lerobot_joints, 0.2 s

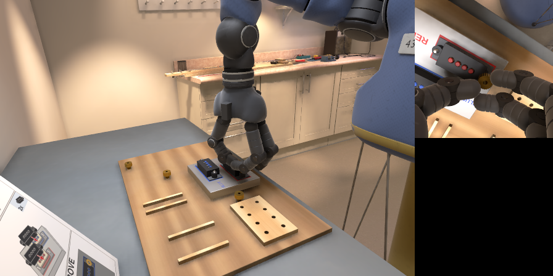R joints 117 33 -115 136 -67 9 69, 528 -117 55, 0 0 -100, -51 86 0, 1, tips 0 -15 159, 15 17 162, -15 -1 155. Torso joints 608. Camera 749 333 319, -30 -89 -36, -94 34 -6
{"j1.pos": 117.2, "j2.pos": 33.0, "j3.pos": -115.5, "j4.pos": 135.9, "j5.pos": -67.3, "j6.pos": 8.7, "j7.pos": 69.0, "grip.pos": 0, "thumb_x.pos": 0.0, "thumb_y.pos": -15.5, "thumb_z.pos": 159.4, "index_x.pos": 15.2, "index_y.pos": 16.7, "index_z.pos": 161.5, "middle_x.pos": -15.2, "middle_y.pos": -1.4, "middle_z.pos": 155.2, "t1.pos": 607.7}

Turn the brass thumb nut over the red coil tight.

{"j1.pos": 117.2, "j2.pos": 33.0, "j3.pos": -115.5, "j4.pos": 135.9, "j5.pos": -67.3, "j6.pos": 8.7, "j7.pos": 68.8, "grip.pos": 0, "thumb_x.pos": 0.0, "thumb_y.pos": -11.0, "thumb_z.pos": 156.9, "index_x.pos": 15.2, "index_y.pos": 10.7, "index_z.pos": 159.0, "middle_x.pos": -15.2, "middle_y.pos": -2.8, "middle_z.pos": 154.4, "t1.pos": 607.7}
